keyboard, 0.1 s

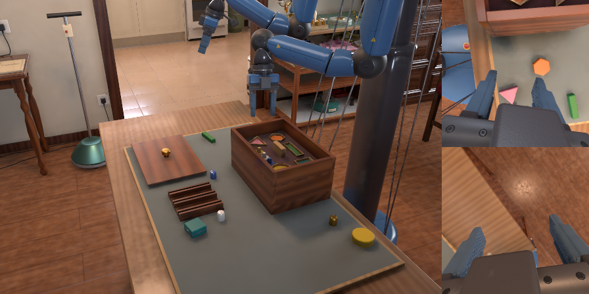R -76 414 1538, -33 94 3, 9 0 100, 94. L 124 525 1142, 0 95 -31, -99 -3 -11, 53. Base. Camera 1436, -1 50 87, 100 2 0

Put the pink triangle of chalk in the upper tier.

L> a1 f14 w13 e1
